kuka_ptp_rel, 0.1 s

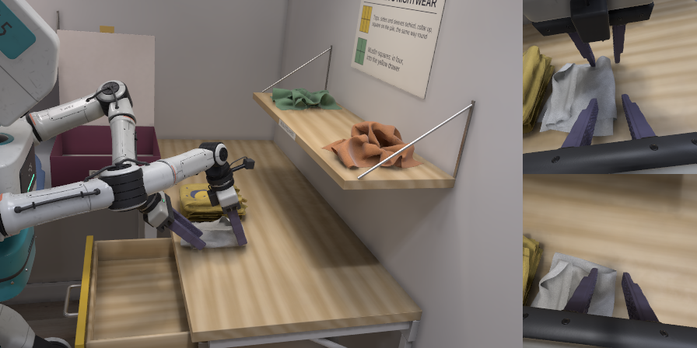R joints 100 -6 -102 42 -87 72 -130, 663 30 835, 36 5 -93, 0 -100 -5, 45. L joints 114 11 -119 111 -126 72 -70, 549 30 829, 74 3 -67, 0 -100 -5, 45. Torso joints 207. Base. Camera 339 -1172 1504, 27 89 -36, 96 -26 9

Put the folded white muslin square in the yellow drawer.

R: PTP_REL {A1 -0.38, A2 0.14, A3 -0.22, A4 0.42, A5 -0.27, A6 -0.43, A7 0.37}
L: PTP_REL {A1 -0.41, A2 -0.13, A3 -0.27, A4 -0.06, A5 -0.50, A6 -0.03, A7 0.35}
